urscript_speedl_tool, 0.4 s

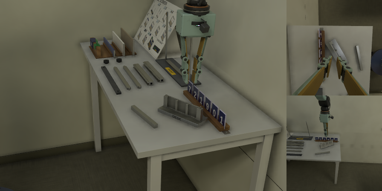R 178 520 1236, -2 100 -1, -99 -2 -17, 20. Camera 1485, 0 44 90, 100 0 0

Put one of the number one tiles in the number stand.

speedl(in_tool([-0.107, -0.147, 0.093, 0.00, -0.01, -0.26]), a=5)
rq_move(226)
